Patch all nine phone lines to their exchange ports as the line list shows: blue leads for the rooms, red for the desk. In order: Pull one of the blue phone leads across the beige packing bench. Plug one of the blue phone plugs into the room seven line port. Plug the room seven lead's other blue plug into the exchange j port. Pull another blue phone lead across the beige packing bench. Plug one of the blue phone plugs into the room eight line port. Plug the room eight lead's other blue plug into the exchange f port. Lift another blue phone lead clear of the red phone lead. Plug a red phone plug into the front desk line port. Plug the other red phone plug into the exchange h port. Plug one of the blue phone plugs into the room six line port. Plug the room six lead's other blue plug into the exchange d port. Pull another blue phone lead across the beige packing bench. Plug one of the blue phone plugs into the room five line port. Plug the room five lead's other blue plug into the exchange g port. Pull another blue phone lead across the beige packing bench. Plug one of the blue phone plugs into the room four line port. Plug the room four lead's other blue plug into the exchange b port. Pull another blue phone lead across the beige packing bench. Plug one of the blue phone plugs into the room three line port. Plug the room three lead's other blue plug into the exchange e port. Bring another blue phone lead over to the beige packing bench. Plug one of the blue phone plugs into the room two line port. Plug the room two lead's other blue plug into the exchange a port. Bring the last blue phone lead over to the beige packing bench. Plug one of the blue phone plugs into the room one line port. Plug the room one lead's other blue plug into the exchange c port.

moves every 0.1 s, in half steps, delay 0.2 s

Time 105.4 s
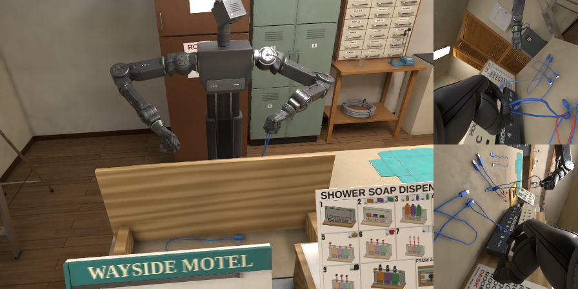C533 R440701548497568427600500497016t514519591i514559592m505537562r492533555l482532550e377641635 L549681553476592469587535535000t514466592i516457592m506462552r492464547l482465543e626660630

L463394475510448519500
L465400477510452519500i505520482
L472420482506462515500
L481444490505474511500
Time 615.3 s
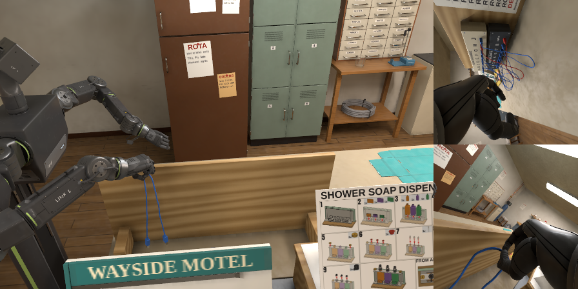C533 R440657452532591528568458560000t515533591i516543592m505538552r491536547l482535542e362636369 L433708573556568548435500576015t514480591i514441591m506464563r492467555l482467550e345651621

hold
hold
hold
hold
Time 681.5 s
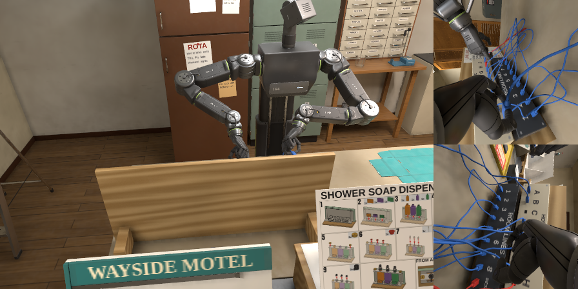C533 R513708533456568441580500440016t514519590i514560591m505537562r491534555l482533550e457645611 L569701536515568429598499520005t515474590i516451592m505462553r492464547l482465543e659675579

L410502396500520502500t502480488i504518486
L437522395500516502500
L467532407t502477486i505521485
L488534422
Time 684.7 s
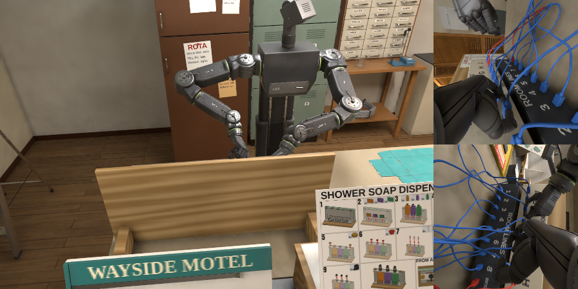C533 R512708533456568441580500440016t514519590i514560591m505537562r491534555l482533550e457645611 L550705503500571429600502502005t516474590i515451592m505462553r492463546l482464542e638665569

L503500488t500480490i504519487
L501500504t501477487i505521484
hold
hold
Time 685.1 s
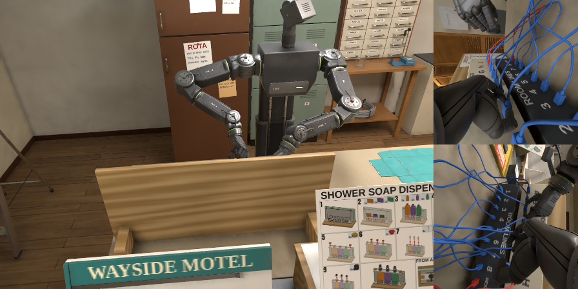C533 R512708533456568441580500440016t514519590i514560591m505537562r491534555l482533550e457645611 L550705502500571429600502502005t516474590i515451592m505462553r492464547l482464543e637664569

Li505521483
hold
hold
Lt501481489i504519486
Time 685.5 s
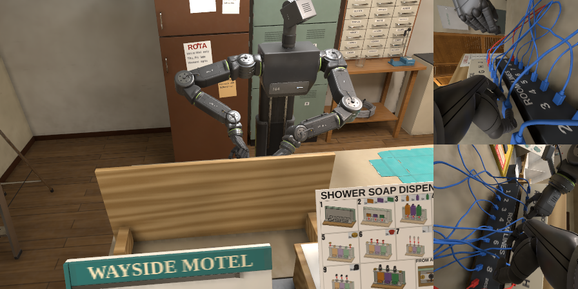C533 R513708533456568441580500440016t514519590i514560591m505537562r491534555l482533550e457645611 L550705503500571429600502502005t516474591i515451593m505462553r492464547l482464543e638665569

Lt500486492i503514490m500500499r499499499
Lt501484491i504516489
Lt500490495i502510494
Lt500498499i500502499m500500501r501501500
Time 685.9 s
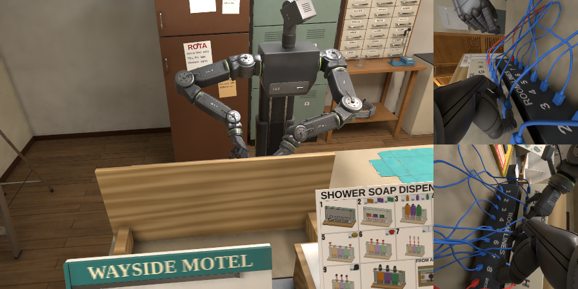C533 R513708533456568441580500440016t514519590i514560591m505537562r491534555l482533550e457645611 L550705503500571429600502502005t515474591i515451592m505462552r491463546l482464542e638665569

Lt500501500i500499500m500500501
Lt500502500i499498500
Lt500502500i500498500
Lt500503500i500497500
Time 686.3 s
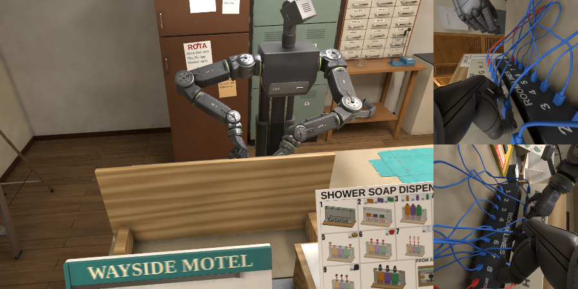C533 R512708533456568441580500440016t514519590i514560591m505537562r491534555l482533550e457645611 L550705503500571429600502502007t515476591i515449593m505462553r492464547l482464542e638665569

Lt500503500i500497500
Lt500503500
L503500504t500503500
L504500513
L505500523
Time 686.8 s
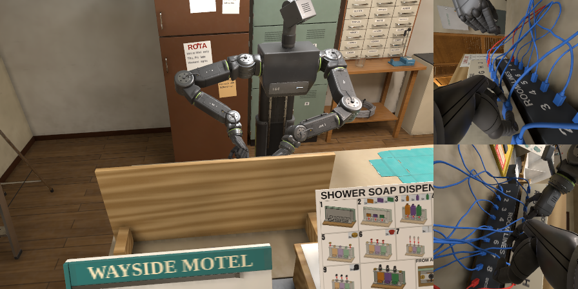C533 R512708533456568441580500440016t514519590i514560591m505537562r491534555l482533550e457645611 L549705503500571429600502502011t515478590i515446593m505462553r492464547l482464542e638665569

L504502531t500503501
L502502531t500501500i500498499m500500501r500500501l500501501
L501500522t500497500i500499499m500501505r500501505l500502502
Lt500496499m500502506l501502505
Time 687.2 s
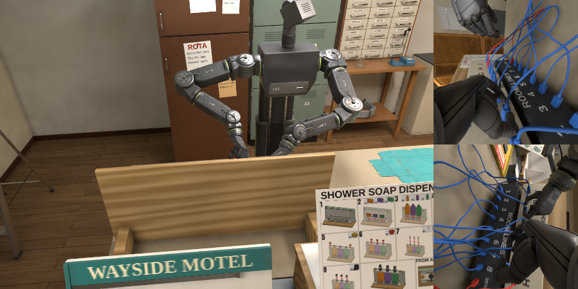C533 R513708533456568441580500440016t514519590i514560591m505537562r491534555l482533550e457645611 L550705506500571429600502502013t515480591i515446593m505462553r492464547l482464542e640667570

L501498504m500501506r499501503l500501503
Lt499497500i500505500m500500506r499501505l501501505
Lt499496500l500501504
Li500505500
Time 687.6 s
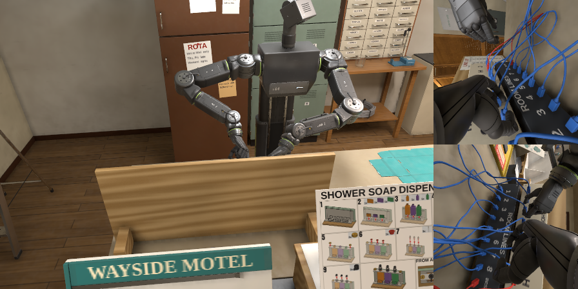C533 R512708533456568441580500440016t514519590i514560591m505537562r491534555l482533550e457645611 L550706508500571429600502502010t515477590i515445592m505464559r492466551l482466547e640667570

Lt500497500i500504500
Lt500498500
Lt500498500i500502500
Lt500497500
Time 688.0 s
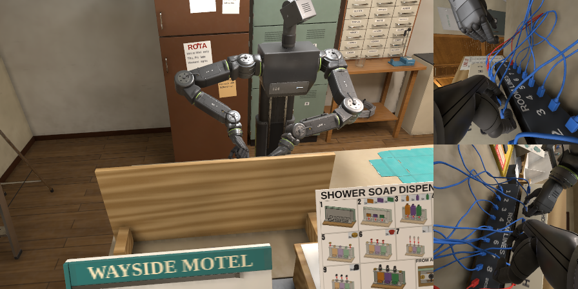C533 R513708533456568441580500440016t514519590i514560591m505537562r491534555l482533550e457645611 L550706508500571429600502502003t514473590i515451592m506463563r491466555l482467550e640667570

Lt500501500
Lt501496498i501505497m500500499r500500499l500500499
Lt500498500i500500499m499500500r501500500l501500500
L502498500t501496498i501504498m500500499l501500499
L503498492t500500501i500498501m500500501r500500501l501500500
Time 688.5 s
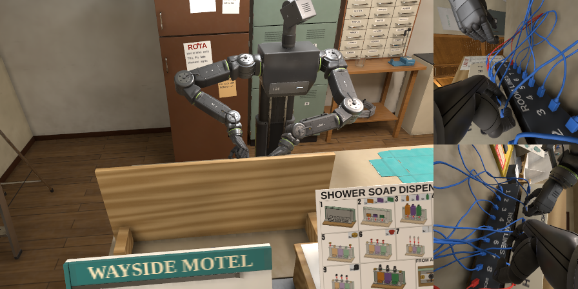C533 R513708533456568441580500440016t514519590i514560591m505537562r491534555l482533550e457645611 L550706508500571429600502502000t515469590i516454591m505463562r492466555l482467550e640667570

L502498486i500501500
L503498480t500497499i500502499m500500498r499500498l500499499
L503500480t500498499i500502499l500500498
L504498480
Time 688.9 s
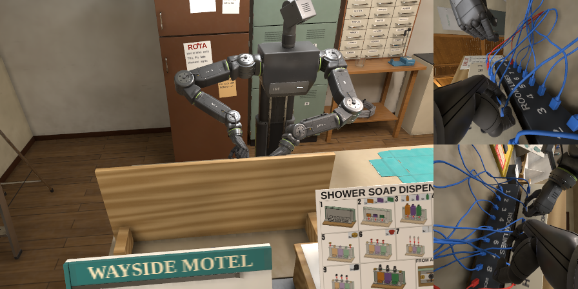C533 R512708533456568441580500440016t514519590i514560591m505537562r491534555l482533550e457645611 L550706506500571429600502502000t515470590i516453591m505463562r492466555l483467550e639667570

L505498478i501503499m500500497r500500498l500500498
Lt499496499i501505498r500500498l500500498
Lt498493498i501507497m500500497r500500498
Lt498491497i501509496m500500497r500500498l501499498
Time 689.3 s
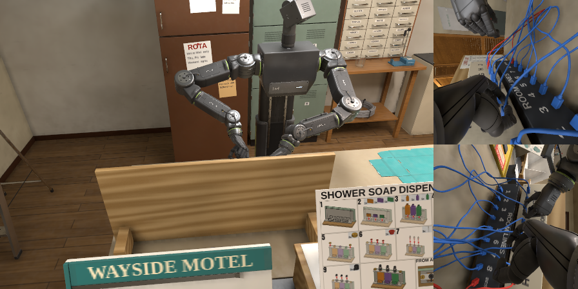C533 R512707534456568441580500440016t514519590i514560591m505537562r491534555l482533550e457645611 L550705504500571429600502502000t517469589i516453591m505463559r491466552l482467547e638666569

Lt498491496r500500498
Lm500500497r500500498l501499498
L507500493m500500499l500500499
L506500499t498497499i501503499m500500502r500500501l500500501
L505498505t497504501i499495501m500502504r500501502l501501503
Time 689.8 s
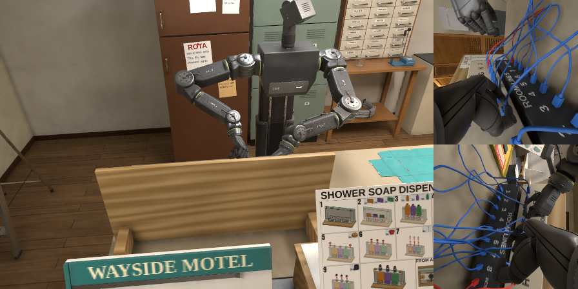C533 R512708534456568441580500440016t514519590i514560591m505537562r491534555l482533550e457645611 L549705504500571429600502501000t517469589i516454591m506463555r492467550l482466544e638665569

L505490511t497507502i499492501m500501506r500499504l500501505
L509478523t497508502i498491501m500500505r500500504
L521458543500496500500t498507501m500499504
L547450556500490500500t499503500i499498500r500500502
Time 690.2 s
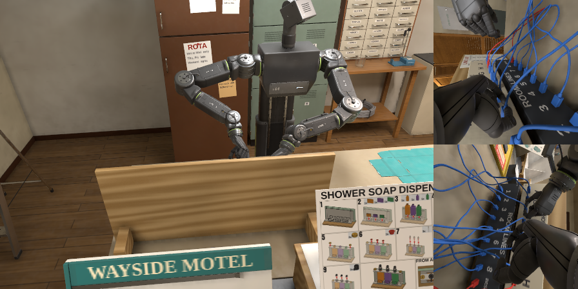C533 R513708533456568441580500440016t514519590i514560591m505537562r491534555l482533550e457645611 L550704505500571429600502502006t515474591i515447592m506465560r492466553l482467549e640666569

L592456556500482500500
L629468551500476498500t500504500i500496500
L652476545500472498500e624500538
L658476544498470498500t500503500
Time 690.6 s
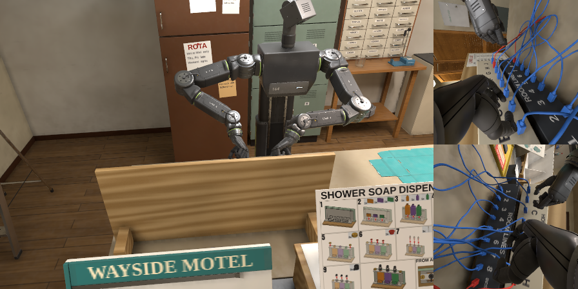C533 R512708533456568441580500440016t514519590i514560591m505537562r491534555l482533550e457645611 L563697514506570429599502510011t514478591i514444592m506464562r492466555l482467550e653667572

L658478544498470498500
L658482544500470498500
L658488542500470498500
L658500544500470498500
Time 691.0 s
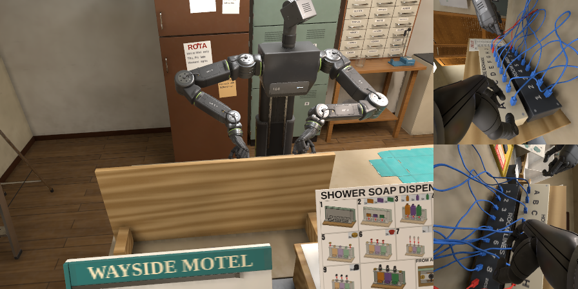C533 R513708533456568441580500440016t514519590i514560591m505537562r491534555l482533550e457645611 L590693522518570431596502527016t514481591i514440592m506464563r492466555l482467550e675666582

L658510542500470498500
L658524544501470496500e594476601
L656534542501470496500e587470606
L654542544500470498500e577466609
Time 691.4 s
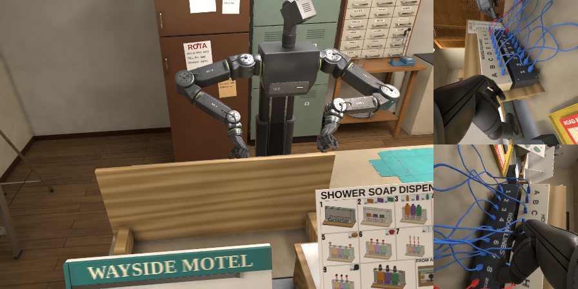C533 R513708533456568441580500440016t514519590i514560591m505537562r491534555l482533550e457645611 L617694529530569435590501543016t514481591i514440592m506464563r492466555l482467550e693664598

L654544542500470498500e567460609
L652544541498470498500e555454604
L646542541498472498500
L630540537500476498500
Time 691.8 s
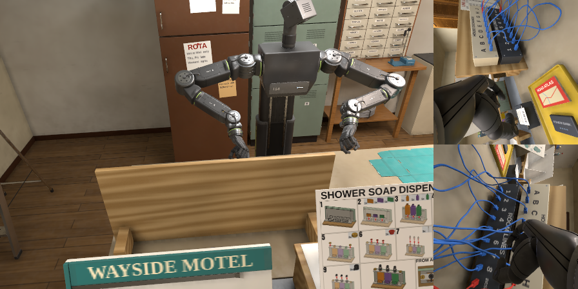C533 R513708533456568441580500440016t514519590i514560591m505537562r491534555l482533550e457645611 L644701536542569441581501558016t514481591i514440592m506464563r492466555l482467550e705657617

L601530529500480498500
L568520519500486498500
L535508510
hold
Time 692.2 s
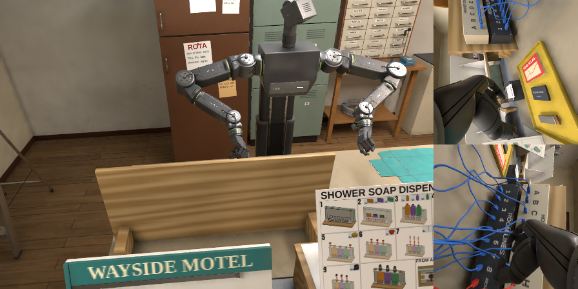C533 R513708533456568441580500440016t514519590i514560591m505537562r491534555l482533550e457645611 L663707541549568446573500568016t514481591i514440592m506464563r492466555l482467550e710650628

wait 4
L498500502
hold
hold
hold
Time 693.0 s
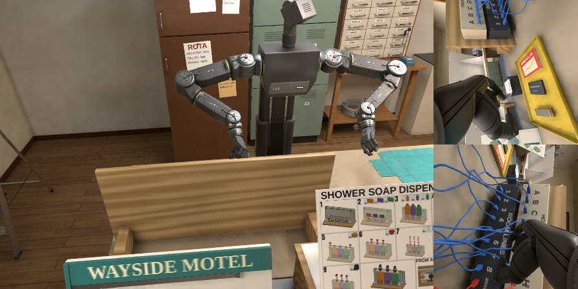C533 R513708533456568441580500440016t514519590i514560591m505537562r491534555l482533550e457645611 L665708542550568447573500569016t514481591i514440592m506464563r492466555l482467550e710649629

B497500500
B487500500
B471500499
B457500498
B451500498
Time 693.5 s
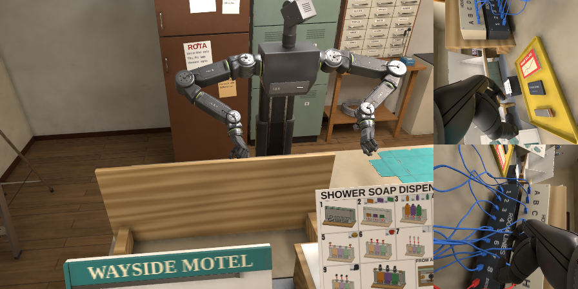C533 R513708535456568442580500440016t514519590i514560591m505537562r491534555l482533550e457645617 L665708544550569447573500569016t514481591i514440592m506464563r492466555l482467550e710649635

B453500499
B463501499
B478501500
hold
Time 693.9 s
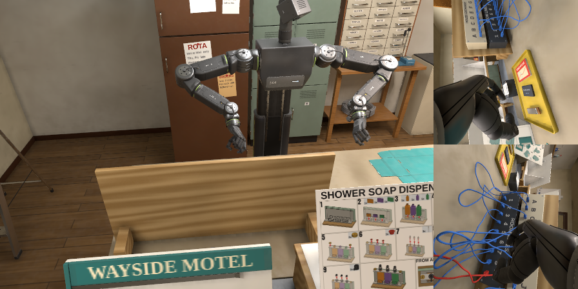C533 R511707559456568441580499440016t514519590i514560591m505537562r491534555l482533550e456645637 L663707567550568446573500569016t514481591i514440592m506464563r492466555l482467550e709649653

hold
hold
hold
hold
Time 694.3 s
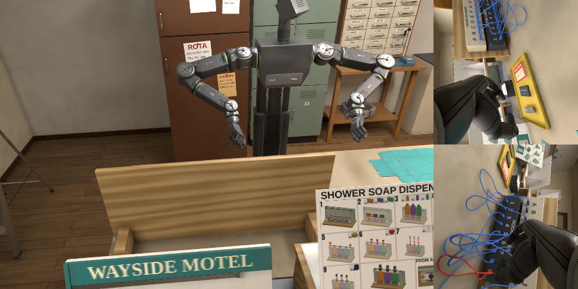C533 R511708559456568442580500440016t514519590i514560591m505537562r491534555l482533550e456645638 L663708567550568447573500569016t514481591i514440592m506464563r492466555l482467550e709649655

hold
hold
L500500498
hold
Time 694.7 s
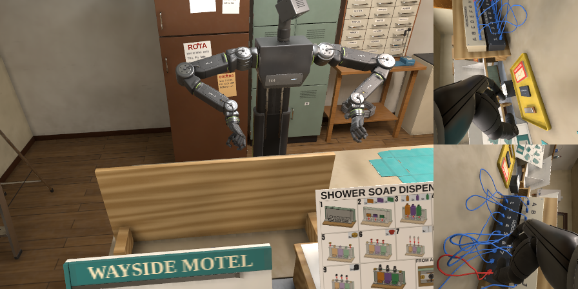C533 R511707561456568441580500440016t514519590i514560591m505537562r491534555l482533550e456645638 L663708569550568447573500569016t514481591i514440592m506464563r492466555l482467550e709649655

hold
hold
hold
hold
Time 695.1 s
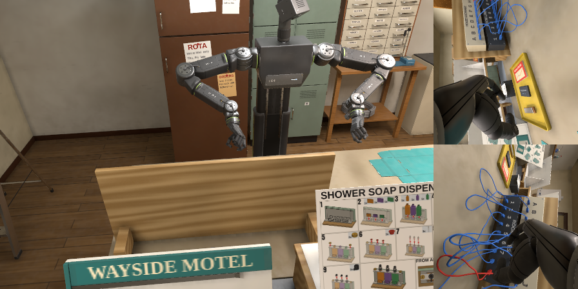C533 R511708560456568441580500440016t514519590i514560591m505537562r491534555l482533550e456645638 L663708568550568447573500569016t514481591i514440592m506464563r492466555l482467550e709649655

hold
hold
hold
hold
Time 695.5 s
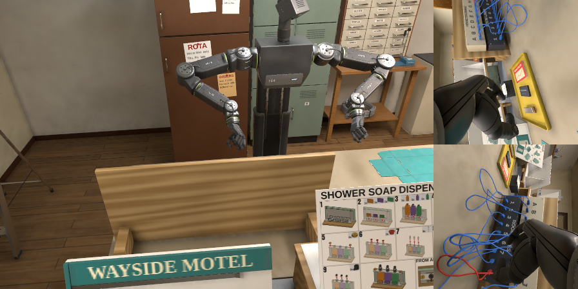C533 R511708560456568442580500440016t514519590i514560591m505537562r491534555l482533550e456645638 L663708568550568447573500569016t514481591i514440592m506464563r492466555l482467550e709649655

hold
hold
hold
hold
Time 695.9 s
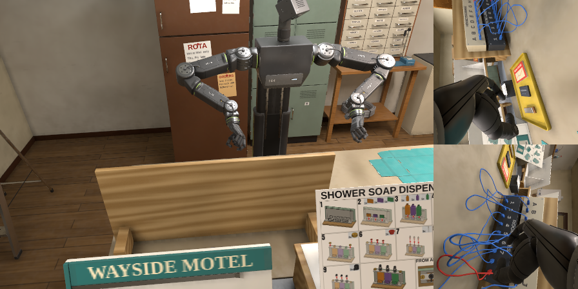C533 R511708560456568441580500440016t514519590i514560591m505537562r491534555l482533550e456645638 L663708568550568447573500569016t514481591i514440592m506464563r492466555l482467550e709649655

hold
hold
hold
hold
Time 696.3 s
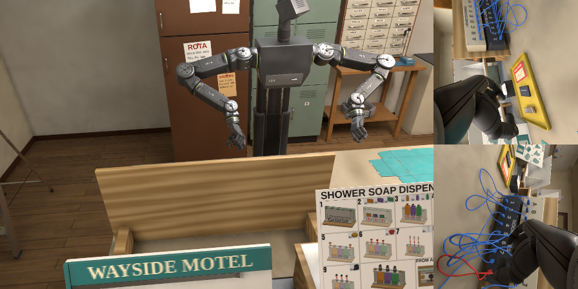C533 R511708560456568441580500440016t514519590i514560591m505537562r491534555l482533550e456645638 L663708568550568447573500569016t514481591i514440592m506464563r492466555l482467550e709649655

done
